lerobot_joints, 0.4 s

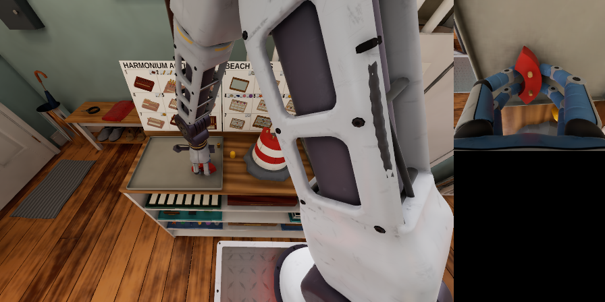R joints -40 32 122 -8 23 44, 659 293 30, 8 0 -100, 100 5 8, 27, tips 18 -20 146, 18 23 146, -18 23 146, -18 -22 146. Torso joints 404. Base. Camera 292 191 552, 66 1 -76, 2 -100 0
{"j1.pos": -39.6, "j2.pos": 32.2, "j3.pos": 121.9, "j4.pos": -7.7, "j5.pos": 22.5, "j6.pos": 44.0, "grip.pos": 22, "thumb_x.pos": 17.6, "thumb_y.pos": -20.3, "thumb_z.pos": 145.7, "index_x.pos": 18.4, "index_y.pos": 22.9, "index_z.pos": 145.7, "middle_x.pos": -18.4, "middle_y.pos": 22.6, "middle_z.pos": 146.0, "ring_x.pos": -18.4, "ring_y.pos": -21.9, "ring_z.pos": 145.5, "t1.pos": 403.8, "forward.pos": 0.0, "left.pos": 0.0, "turn_left.pos": 0.0}

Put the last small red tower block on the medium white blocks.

{"j1.pos": -39.2, "j2.pos": 29.1, "j3.pos": 121.9, "j4.pos": -6.7, "j5.pos": 25.5, "j6.pos": 42.6, "grip.pos": 10, "thumb_x.pos": 18.8, "thumb_y.pos": 8.9, "thumb_z.pos": 130.8, "index_x.pos": 18.4, "index_y.pos": -18.4, "index_z.pos": 122.6, "middle_x.pos": -18.4, "middle_y.pos": -18.9, "middle_z.pos": 122.8, "ring_x.pos": -18.4, "ring_y.pos": 19.0, "ring_z.pos": 122.4, "t1.pos": 403.9, "forward.pos": 0.0, "left.pos": -0.1, "turn_left.pos": 0.0}
